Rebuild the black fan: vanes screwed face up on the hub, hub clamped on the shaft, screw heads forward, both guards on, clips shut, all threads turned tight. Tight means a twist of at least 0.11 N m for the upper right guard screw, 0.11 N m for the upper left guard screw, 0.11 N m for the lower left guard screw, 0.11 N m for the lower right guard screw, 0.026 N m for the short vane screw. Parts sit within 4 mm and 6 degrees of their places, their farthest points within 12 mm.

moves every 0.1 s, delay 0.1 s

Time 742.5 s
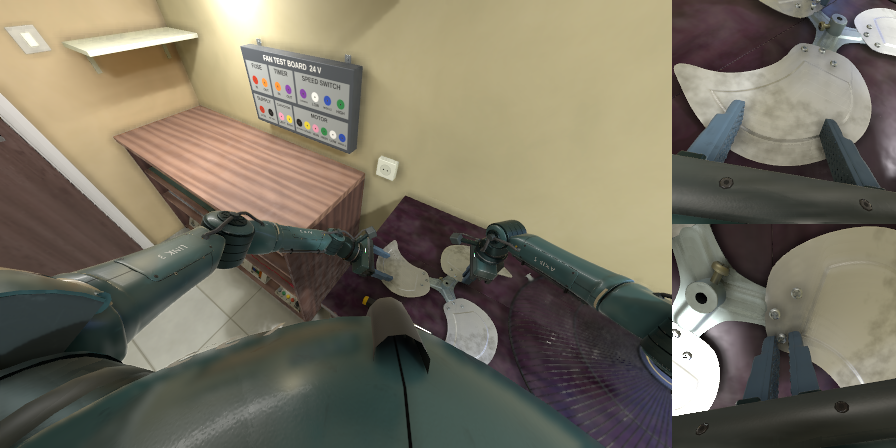C549 R600659333501600499537500593011e611576265 L542658342583555495494499400072e450581311 E511549

R489502504
R494501499
R505502495
R512502495
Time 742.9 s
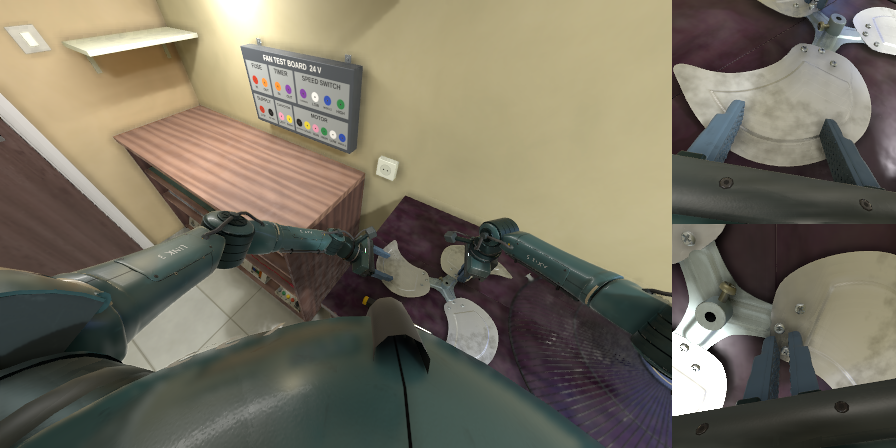C549 R597659333501600500537500593011e610576266 L542658342583555495494499400072e450581311 E511549

R511502500
R505502505
R496502508
R489502508
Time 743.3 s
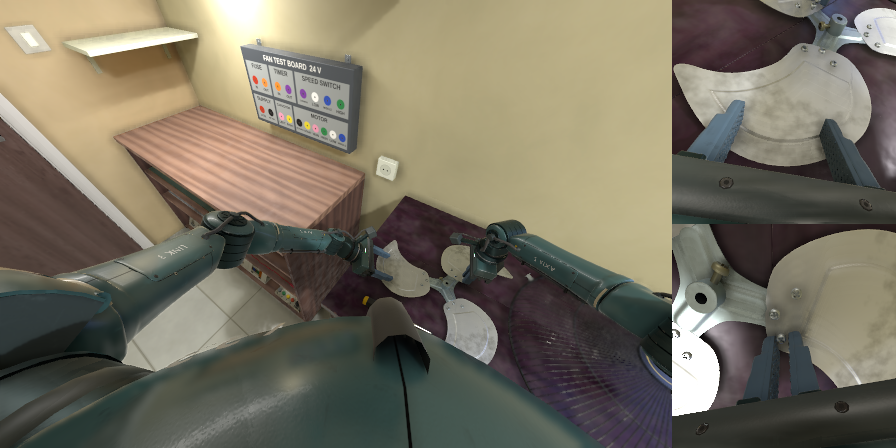C549 R600659332501600499537500593011e610576265 L542658342583555495494499400072e450581311 E511549

R489502504
R495502499
R505502495
R512502495
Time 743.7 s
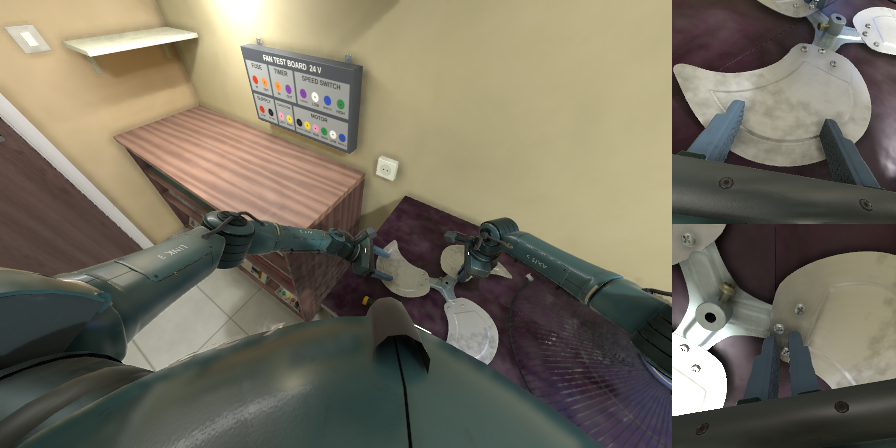C549 R597659334501600500537500593011e609576266 L542658342583555495494499400072e450581311 E511549

R512502499
R506502504
R496502508
R489502508
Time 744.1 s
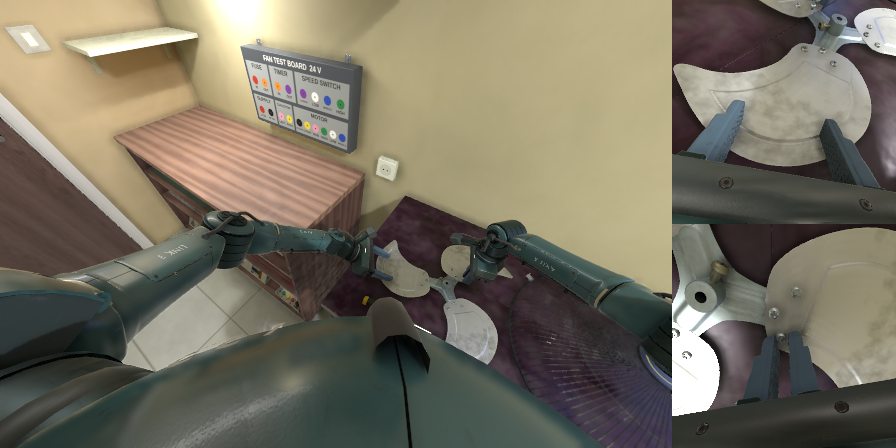C549 R600659333501600499537500593011e611576265 L542658342583555495494499400072e450581311 E511549

R489502504
R494502499
R505502495
R512502495
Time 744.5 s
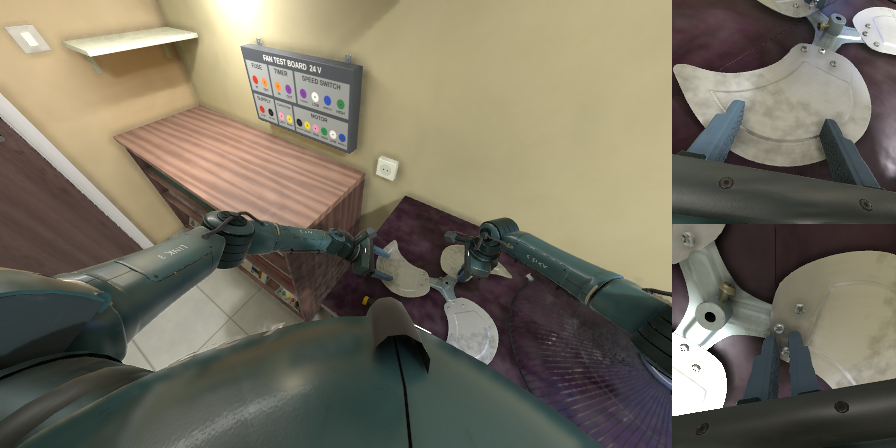C549 R597659334501600500537500593011e609576266 L542658342583555495494499400072e450581311 E511549

R511502499
R505502504
R496502508
R489502509
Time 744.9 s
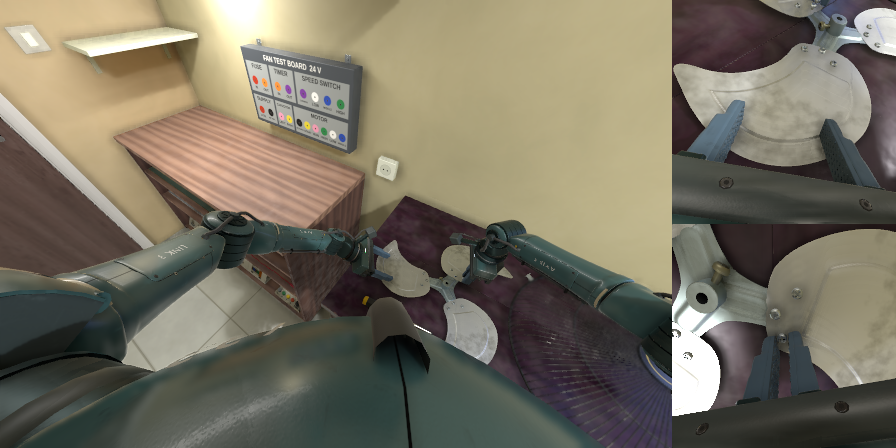C549 R600659332501600499537500593011e611576265 L542658342583555495494499400072e450581311 E511549

R490502505
R495502501
R503502498
R507502498
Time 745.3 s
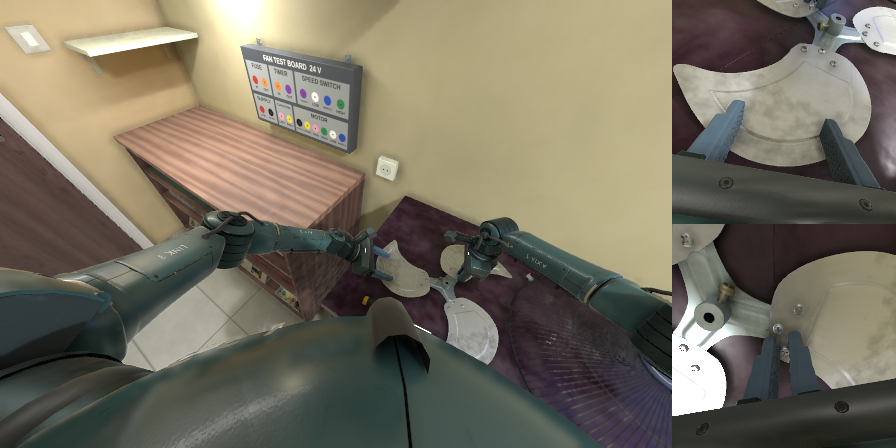C549 R597659334501600500537500593011e609576266 L542658342583555495494499400072e450581311 E511549

hold
R502502501
hold
hold
hold
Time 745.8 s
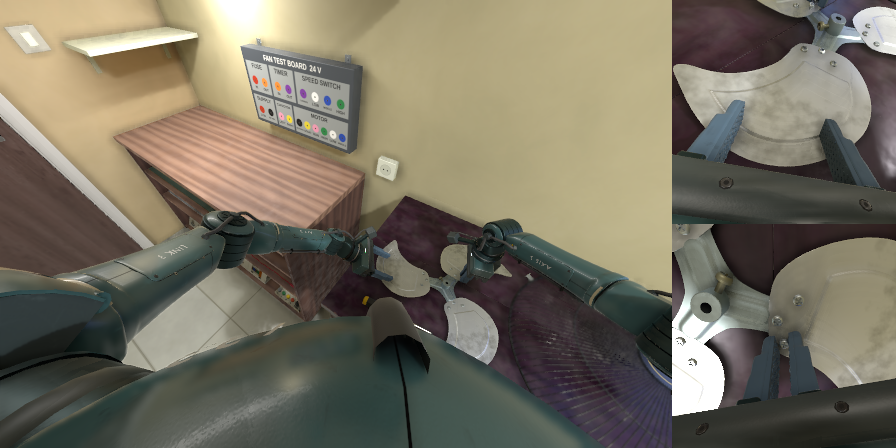C549 R599659333501600500537500593011e610576265 L542658342583555495494499400072e450581311 E511549

R501503501
hold
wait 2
R500503501500500500496
hold
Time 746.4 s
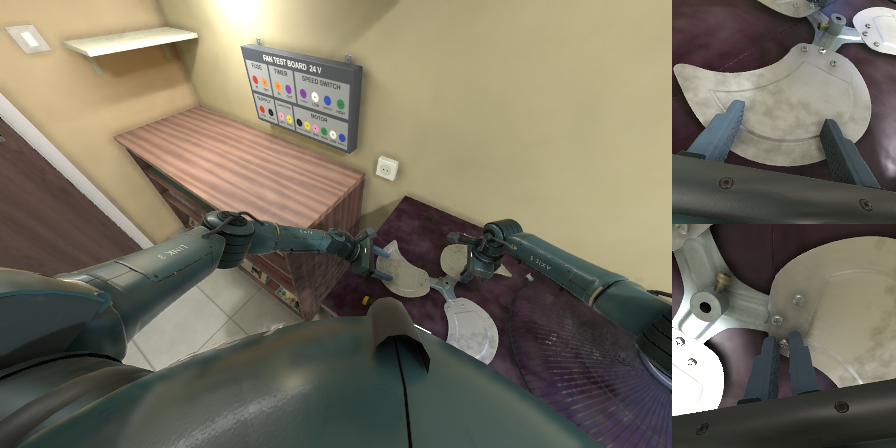C549 R599659333501600500537500593011e610576265 L542658342583555495494499400072e450581311 E511549

R500502501499500500497
hold
R500503501500511500497
R500503501500532500500
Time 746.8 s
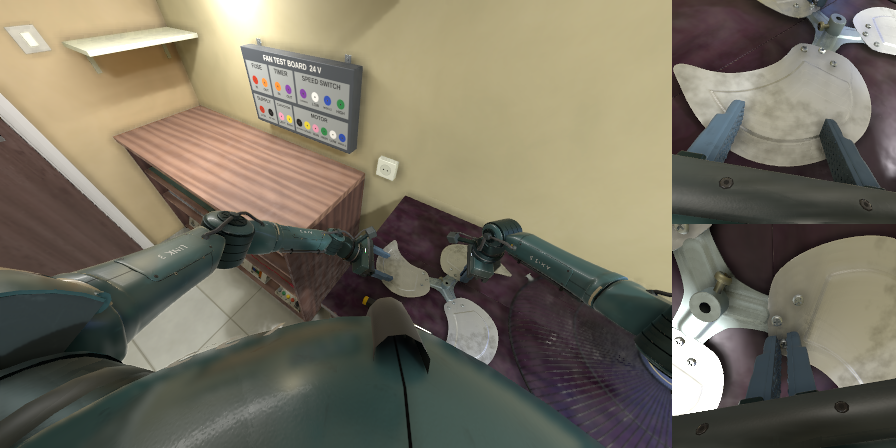C549 R599659333502600499538500593008e610576266 L542658342583555495494499400072e450581311 E511549

R500502501500547500500
R500502501500552500500
R500503502500553500500
R501503502500552500500
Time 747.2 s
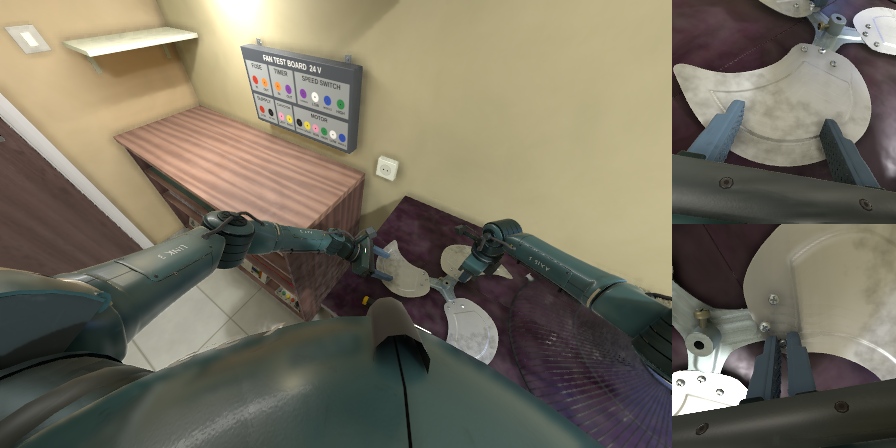C549 R599659333502600499582499557008e609577265 L542658342583555495494499400072e450581311 E511549

R501502502500541500500
R501502502500521500500
hold
hold
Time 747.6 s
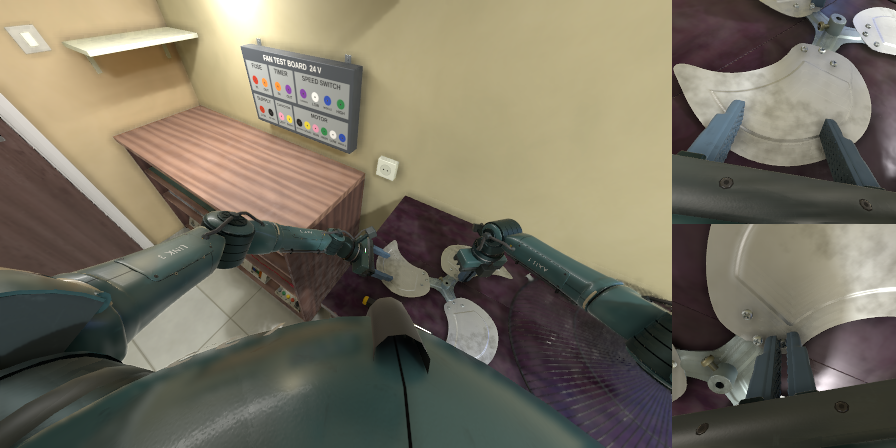C549 R599659333501600499600499504008e609579264 L542658342583555495494499400072e450581311 E511549

R501502502500500500503
hold
hold
hold
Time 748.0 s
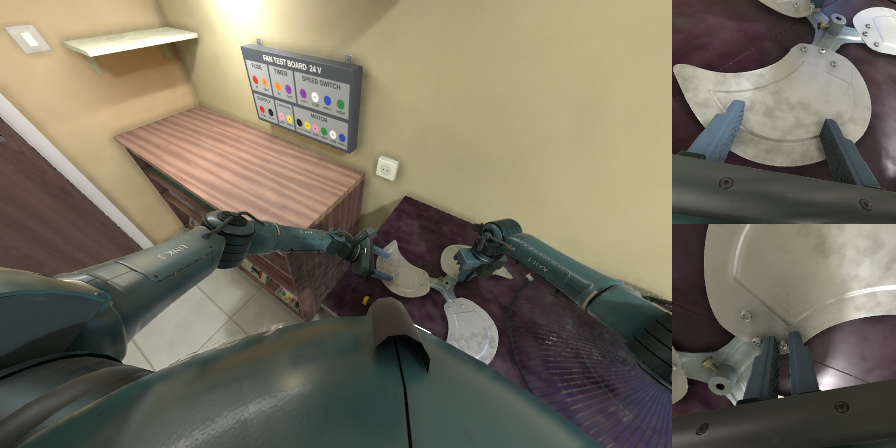C549 R599659333502600499600498504011e609579264 L542658342583555495494499400072e450581311 E511549

hold
R500501501500496501500
R500501501500476501500
R501502501500454500500
R501502501499443500500
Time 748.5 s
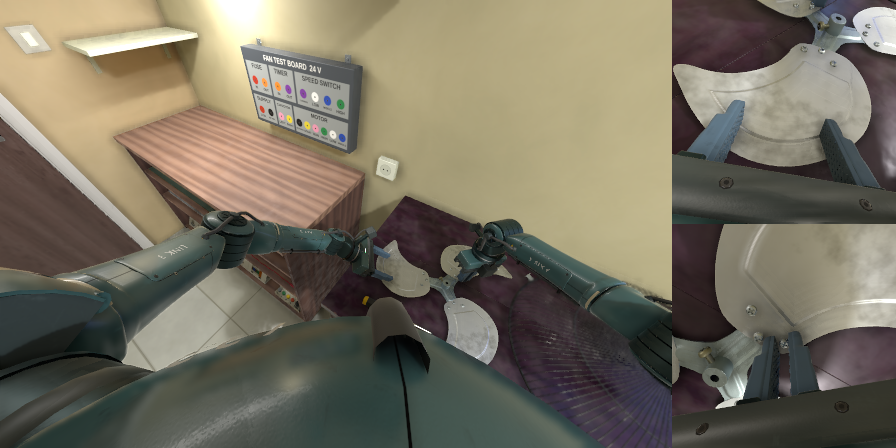C549 R598659333501600500596499527011e609578264 L542658342583555495494499400072e450581311 E511549

R501502501499441500500
R500502502499440500500
R501502502500440500500
R501502501499440501500
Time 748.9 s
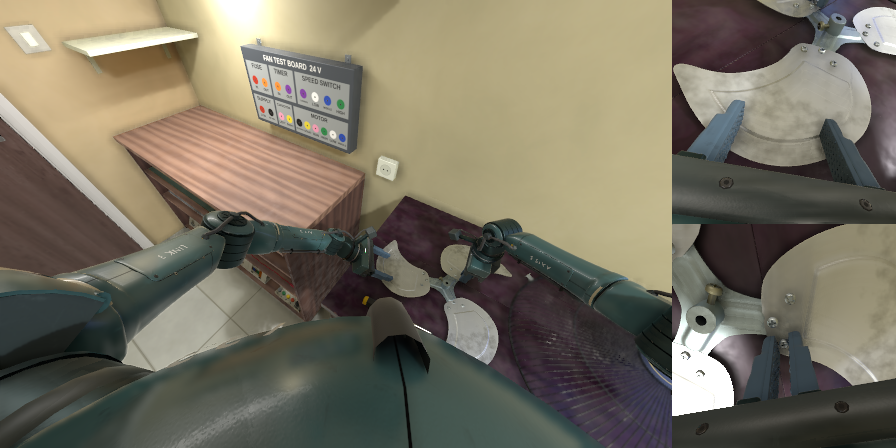C549 R599659333502600500542500591011e610576266 L542658342583555495494499400072e450581311 E511549

R501502501499440501500
R501502501499440500500
R501502501500440500500
R500502501499440501500
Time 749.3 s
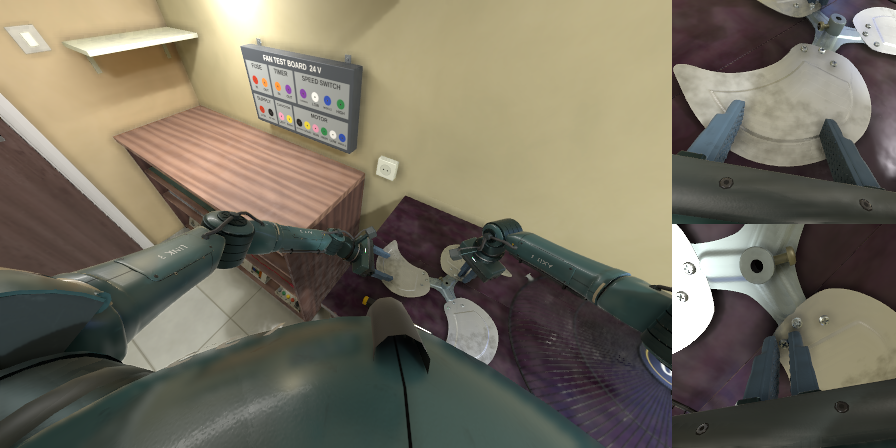C549 R599659333502600500457501590011e611574267 L542658342583555495494499400072e450581311 E511549

R501502501499440501500
R501502501500440500500
R501502501500444500500
R501502502499464500500
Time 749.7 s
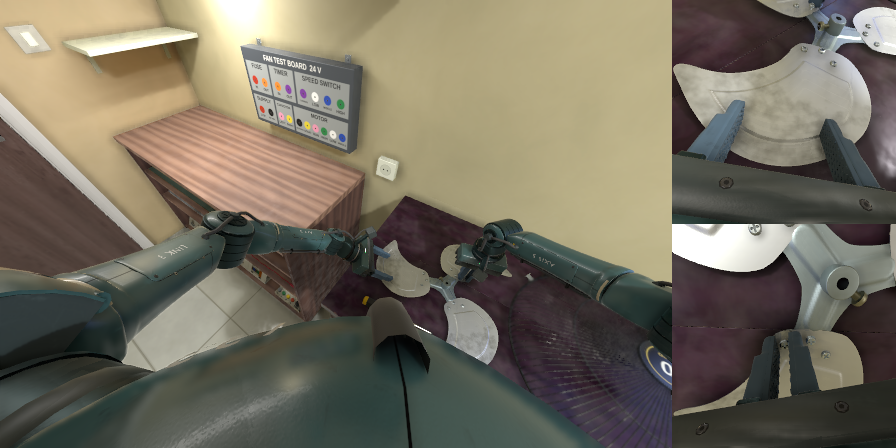C549 R599659333501600500404501526011e611572267 L542658342583555495494499400072e450581311 E511549

R501502502
R500502501500498500500
hold
hold
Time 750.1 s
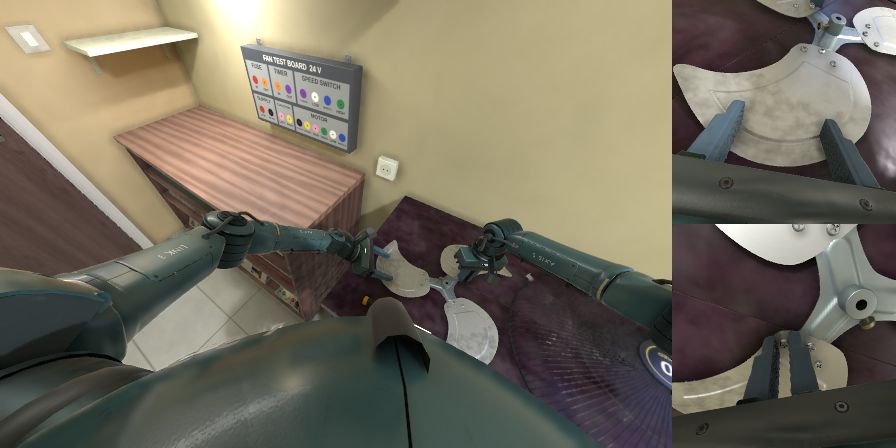C549 R599659333501600500400501505011e611572268 L542658342583555495494499400072e450581311 E511549

R500503502
R500503502499504500496
R500503502500523500500
R500503501500543500500
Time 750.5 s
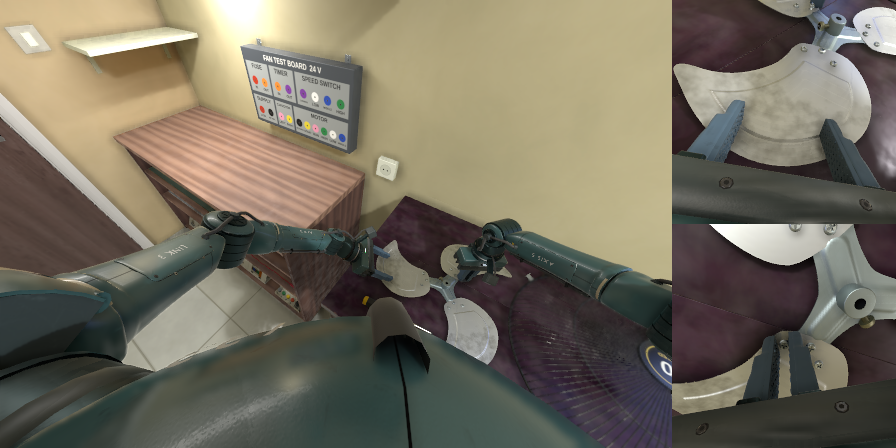C549 R598659333501600499400501507011e611572268 L542658342583555495494499400072e450581311 E511549

R501503501500554500497
R501503501500556500500
R501503501500557500500
R501503501500557500500
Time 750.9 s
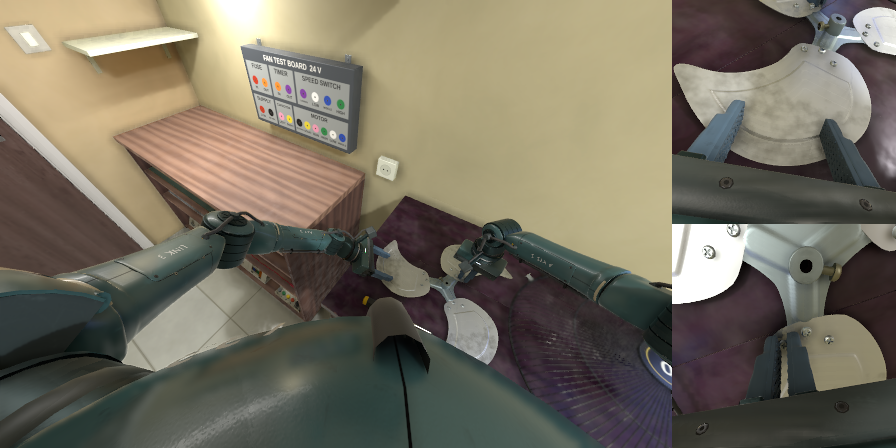C549 R598659333501600500436501576008e611573267 L542658342583555495494499400072e450581311 E511549

R501503501500557500500
R501503501500556500500
R501503501500556500500
R501503501500556500500e497508496
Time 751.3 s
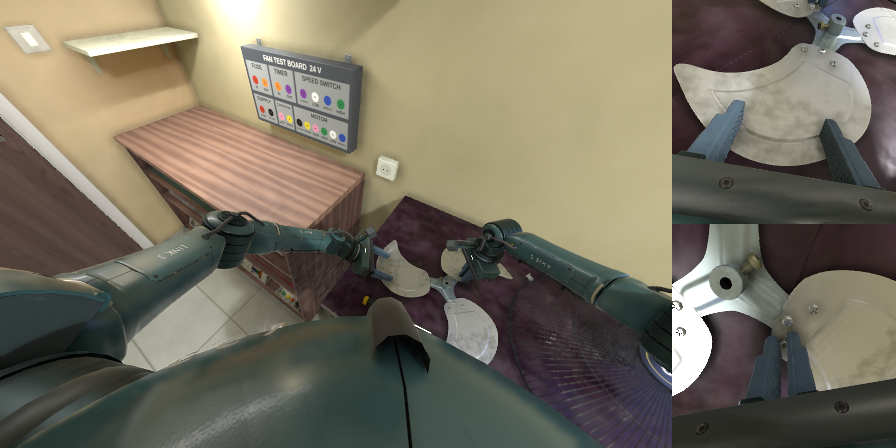C549 R598659333501600499512500599008e610575266 L542658342583555495494499400072e450581311 E511549

R501502501500556500500
R501503502500557500500
R501503502500557500500
R501502502501556500500
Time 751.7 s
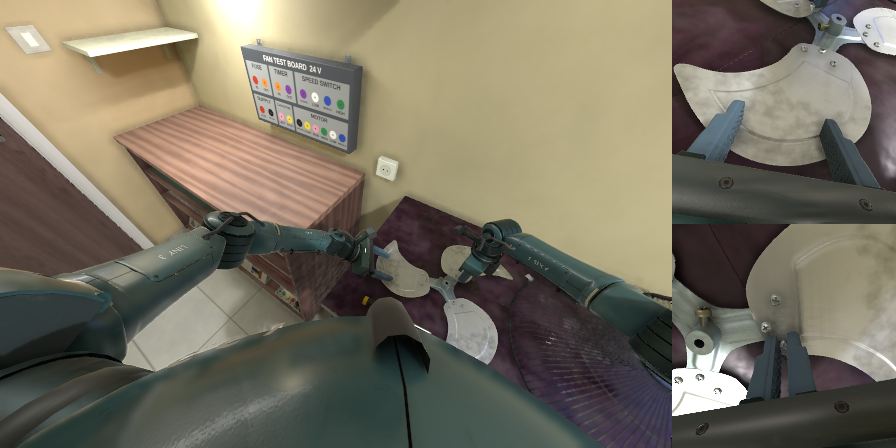C549 R599659333501600499581500559008e609578265 L542659342583555495494499400072e450581311 E511549

R501503502500557500500
R500503501500556500500
R500502501500557500500
R500503502500556500500
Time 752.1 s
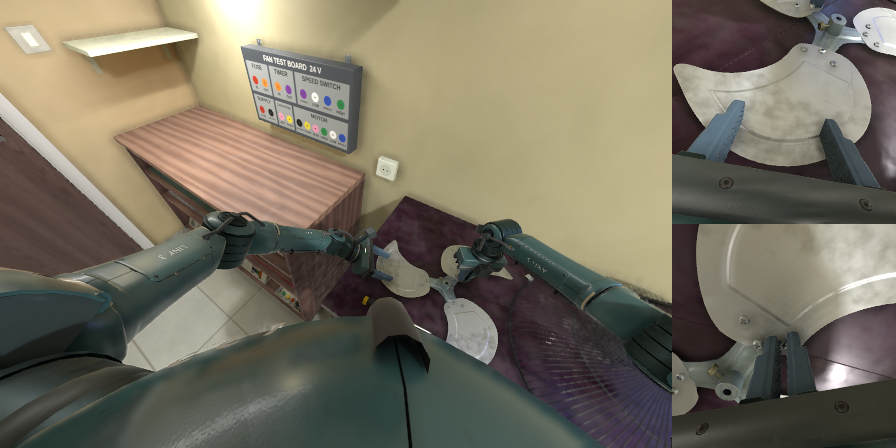C549 R599659333501600499598499482008e608580264 L542659342583555495494499400072e450581311 E511549

R500503502500556500500
R500502502500556500500
R500503502500556500500
R500503502501553500503
